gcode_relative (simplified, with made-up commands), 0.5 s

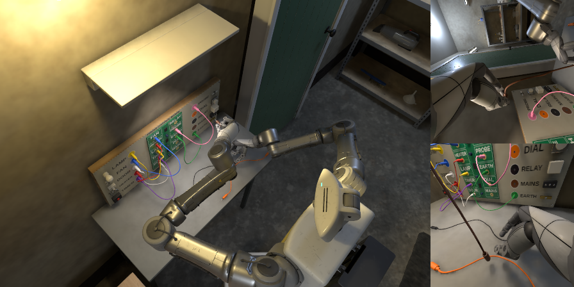R 583 -211 57, -6 64 -77, 100 10 0, 12, tips 15 30 134, 17 70 136, 7 47 80, -11 43 71. L 619 -123 402, 84 -27 -46, 22 96 -17, 0, tips 17 -39 136, 17 -62 136, 7 -49 67, -11 -47 60. Base. Camera 113 529 1492, 35 -43 -83, -72 -69 6

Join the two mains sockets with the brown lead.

T1 G91 G1 X0.9 Y2.2 Z-3.0 A0.0 B0.0 C0.0 S12.0
T2 G91 G1 X-0.4 Y0.3 Z-5.2
